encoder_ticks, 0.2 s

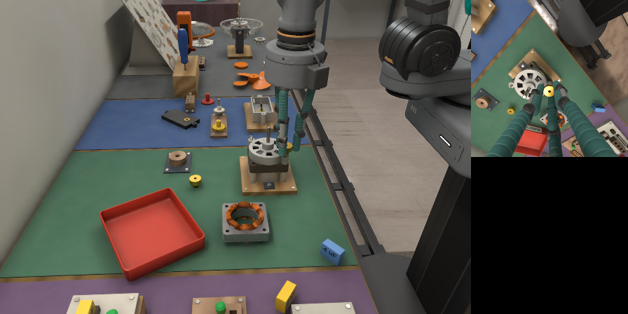R joints -10 3 5 138 -11 43 -94, 444 53 102, 0 0 -100, -100 0 0, 24. Torso joints 702. Base. Camera 569 663 489, -3 -83 -56, -100 4 -1
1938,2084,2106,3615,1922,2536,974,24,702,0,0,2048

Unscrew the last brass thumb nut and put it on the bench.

1996,1989,2107,3614,1924,2537,698,19,702,0,0,2048
